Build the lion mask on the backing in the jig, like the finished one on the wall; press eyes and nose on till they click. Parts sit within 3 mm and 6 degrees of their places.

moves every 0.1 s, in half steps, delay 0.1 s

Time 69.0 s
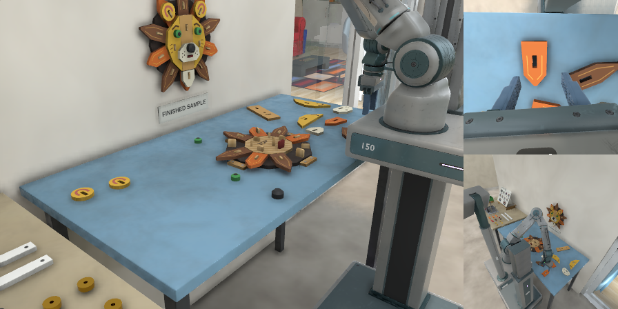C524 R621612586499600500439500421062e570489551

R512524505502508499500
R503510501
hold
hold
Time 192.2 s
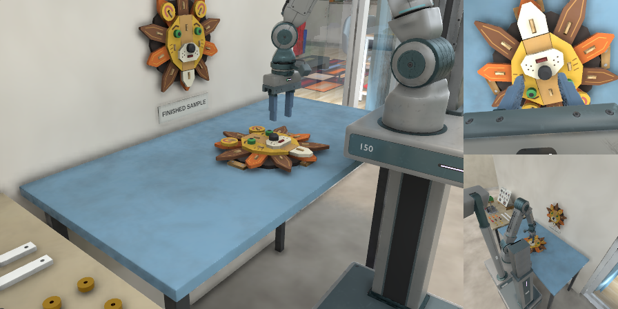C524 R537595531499600501422500438066e586464521

R528426484
R513448494
R502470499
hold
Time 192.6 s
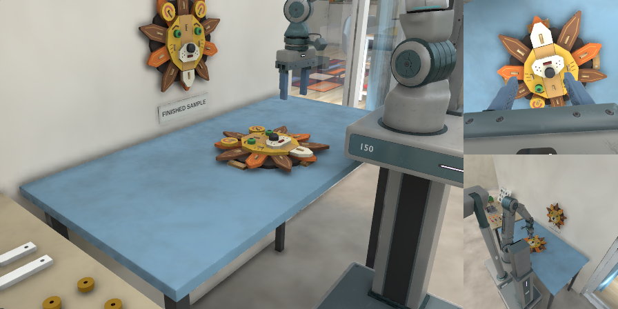C524 R544580528499600501422500438070e600457506

hold
hold
hold
hold
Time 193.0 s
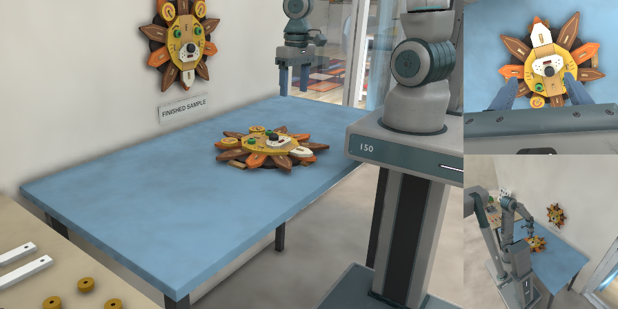C524 R544578528500600500422500438070e601457505

hold
hold
hold
hold
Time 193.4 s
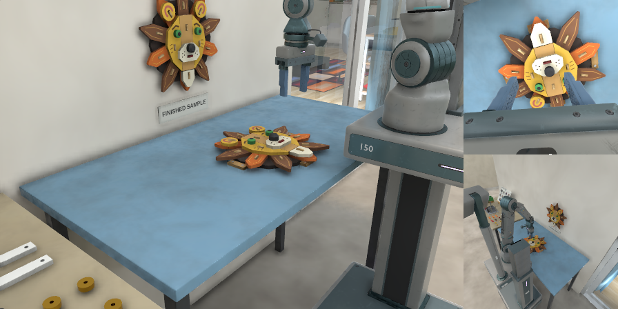C524 R544579528500600500422500438070e601457505

hold
hold
hold
hold
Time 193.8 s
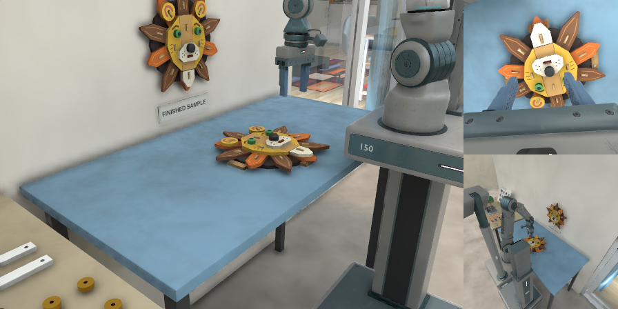C524 R544579528500600500422500438070e601457505

done
